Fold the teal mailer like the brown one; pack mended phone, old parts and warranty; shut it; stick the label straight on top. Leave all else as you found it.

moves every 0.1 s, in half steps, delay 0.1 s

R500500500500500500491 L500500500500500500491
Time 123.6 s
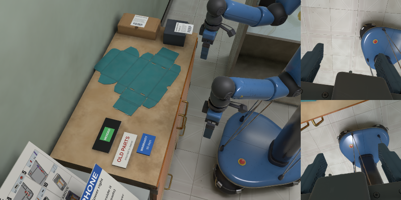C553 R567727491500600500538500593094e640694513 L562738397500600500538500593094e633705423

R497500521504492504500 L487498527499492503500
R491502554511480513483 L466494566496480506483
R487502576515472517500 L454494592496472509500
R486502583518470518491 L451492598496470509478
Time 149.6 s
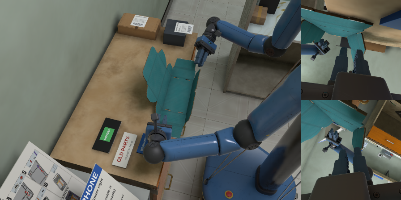C553 R558744486465535413575566496007e638713483 L517746412516543589402496520011e586709371

R479480495533478530500 L526498494496520536500
R480480496533478530500 L525496492497520535500
R481478498534480528494 L527498491496520533497
R480478496534480528500 L530498492496520533500
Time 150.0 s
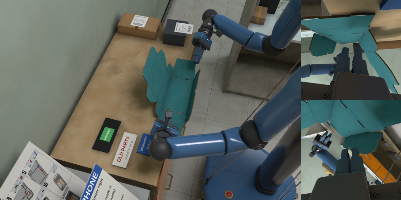C553 R554739485469550419556579527000e636713484 L523746411517551585411471535005e593710372

R478482491535478529500 L531500491497522535500
R472486480536478527500 L535500489497522535500
R467496461532478520500 L537502488497520535500
R459512436527480509500 L538502490497520535500
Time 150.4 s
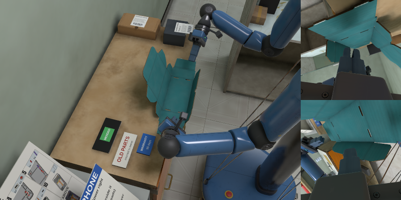C553 R548736481470564429532577556000e634712483 L530746409515557580429450549004e602712373

R455524420524484499500 L538502490495520534495
R454530413520486495500 L538502490495520534500
R458536416517486494500 L538502490497520535500
R462544425517488494500 L537502488497520535500
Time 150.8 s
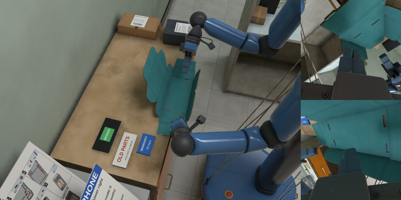C553 R538742463479576438524565572000e626711482 L539746406511564576453436561004e612713374

R472554445513492496500 L536504491496520533500
R488564472505496497500 L534506496496520533500
R499564494 L529512504497520535500
R501548502 L523520515497520535500
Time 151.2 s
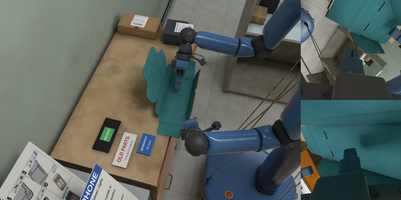C553 R533754453485581443521559578000e622711480 L546748405505568573482428567000e623713376

R501528502 L515522517496516529500
R501518502 L504512509498508514500
hold
hold
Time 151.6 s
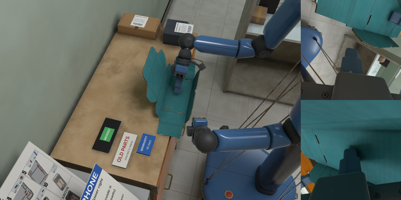C553 R533758453484580443520560578000e622710480 L549751407500569572501428569000e628712376

hold
hold
L497500504
L495500503
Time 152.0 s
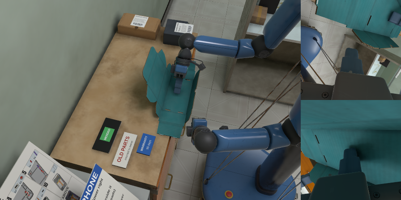C553 R533758453484580442520560578000e622711480 L549751407500569572500428569000e627712376

hold
hold
hold
L496512527500498500500
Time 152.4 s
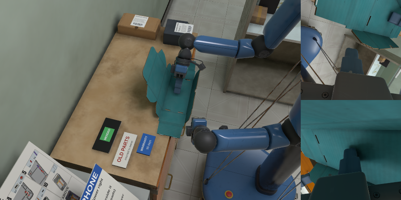C553 R533758453484580442520560578000e622711480 L549751407500569572500428569000e627712376

L490522547500494500500
L474516538
L454504521
L447494520
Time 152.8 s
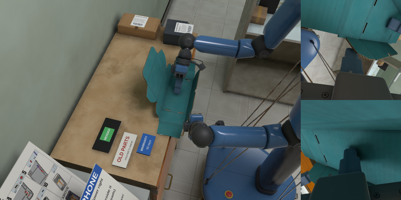C553 R533758453484580442520560578000e622711480 L544754415498569572498428569000e624713375

L451488527
L459488539
L471492548
L489498555
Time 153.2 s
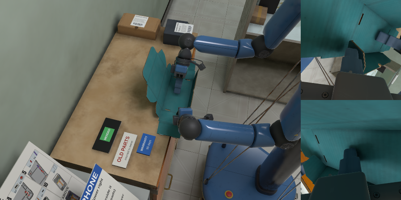C553 R533758453484580443520560578000e622711480 L535752423499570572498428569000e615713374

L505504555
L522510549
L531514540
L522510522
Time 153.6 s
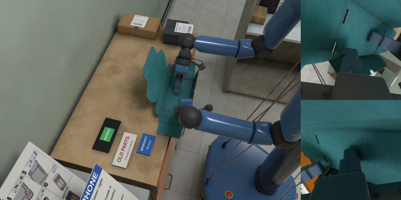C553 R533758453484580442520560578000e622711480 L540753433498570572498428569000e618713374

L501502502
L469494469
L443488439
L428492429
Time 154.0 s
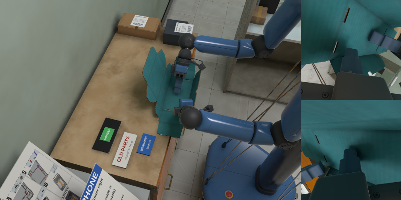C553 R533758453484580442520560578000e622711480 L535752427498569572499428569000e614713375

L422500434
L412502450
L402500471
L397500496
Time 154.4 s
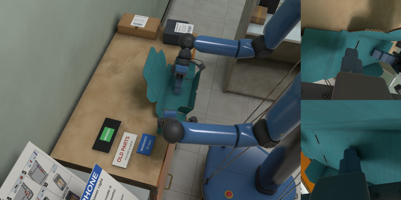C553 R533758453484580443520560578000e622711480 L516752416499569572499428569000e596711374

L404504519
L438508542
L479512553
L520514530
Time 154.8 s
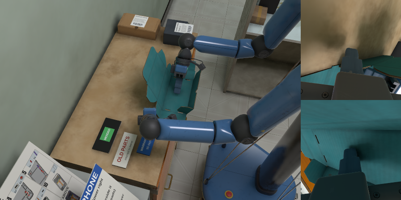C553 R533758453484580442521560578000e622711480 L502753423499569572499428569000e582707376

L544512503
L554500491
L555488495
L551486512
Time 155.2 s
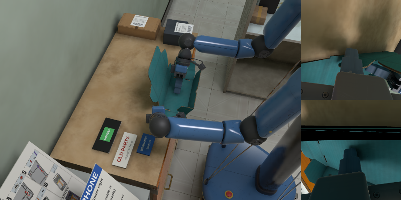C553 R533758453484580443520560578000e622711480 L514753423498569572498428569000e594711376

L545488531
L534496546
L519504555
L500512558
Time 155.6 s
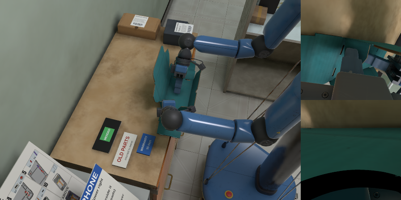C553 R533758453484580443520560578000e622711480 L521751432498570572498428570000e601712377

L485516555
L485512532
L494504505
L505492475
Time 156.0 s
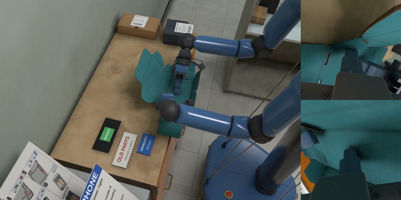C553 R533758453484580442520560578000e622711480 L520753439498569572498428569000e598712378

L514484448
L515484423
R501508502 L514480417497502499500
R502472504501498497500 L514452457493512499500
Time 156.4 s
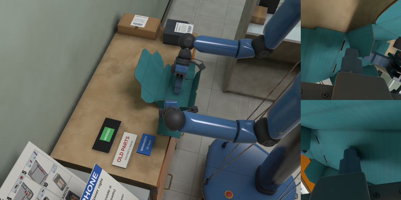C553 R533758453484580443521560578000e622711480 L524749423499570572499428570000e604712375

R505430506 L513430507489520501500
R516414523498500501500 L518448554487522500500
R536428540496504502500 L525482581487520500500
R553454556494508501500 L528508591487518502500
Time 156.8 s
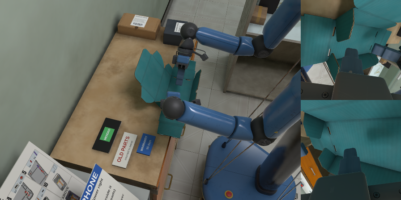C553 R537742458484580442521560577000e624711481 L527739433509576564510435576000e599712378

R564474569490512503500 L527526589490514503500
R568486573488514504500 L522542579492512502500
R571490570490514503500 L516552563494510501500
R577500560490516503500 L507560537
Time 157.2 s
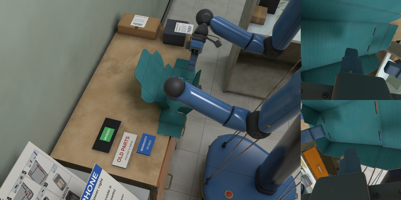C553 R552738474476575438526566570000e638713481 L533748450514581557518441579000e596711383

R583512550490516503500 L501564511
R581528540490516503500 L501552497
R566544529493514504500 L501534497
R526560507496508502500 L501518497
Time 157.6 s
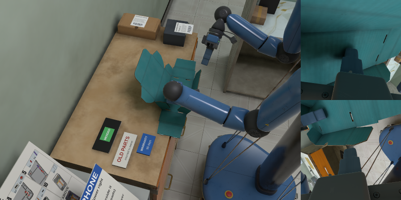C553 R568743483466569437532572562000e651712472 L533758452514580558519440578000e596711383

R486570489
R457554490
R445526498
R442502505
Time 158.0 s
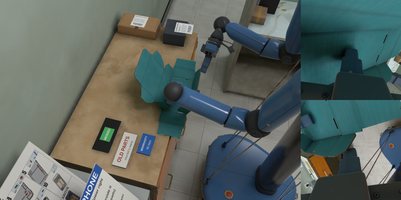C553 R562754481466569437533572561000e649713475 L533758452514580558519440578000e597711383

R444488504
R442486491
R445490476
R460496460
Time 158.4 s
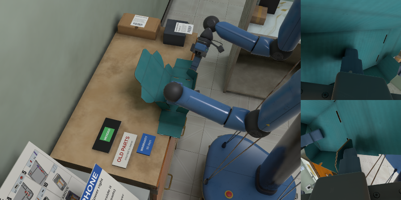C553 R550752479466569437533572561000e641713480 L533758452514580558519440578000e596711383

R474502448
R494508443
R509514446
R510510466
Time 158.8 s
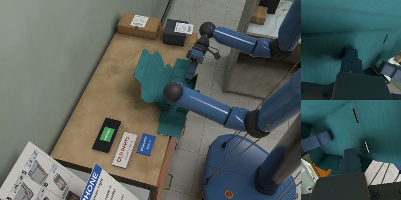C553 R548753467466570437533572561000e643713478 L533758452514580558519440578000e596711383

hold
hold
hold
hold
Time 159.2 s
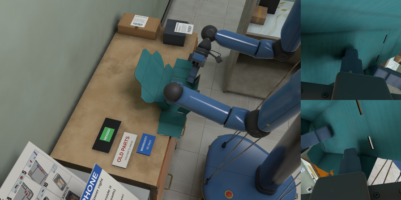C553 R549753466465569437533572561000e645713478 L533758452514580558519440578000e596711383

hold
R496502500
hold
R496502502
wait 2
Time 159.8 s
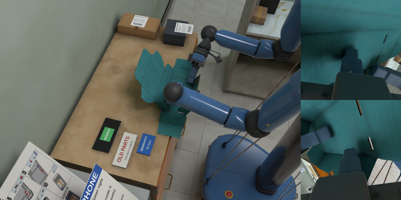C553 R548754466465569437533572561000e644713478 L533758452514580558519440578000e596711383

R494490541
R486482583
R472492597
R460504594
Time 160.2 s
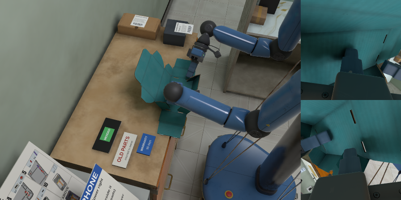C553 R547751478465569437533572561000e637713482 L533758452513580559519440578000e596711383

R441504583
R428500570
R413500550
R407504529
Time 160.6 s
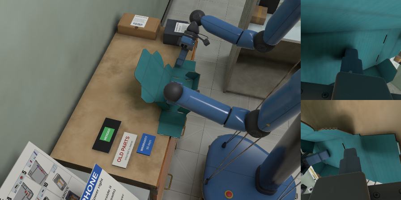C553 R533752495466569436533572561000e619709493 L533758452514580558519440578000e596711383

R426508495
R453512465
R495518464
R531516478
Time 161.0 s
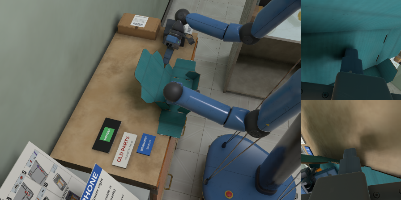C553 R520754492466569436533572561000e612706494 L533758452514580558519440578000e597711383

R549500482
R548482480 L502516499
R538478468
R526482453
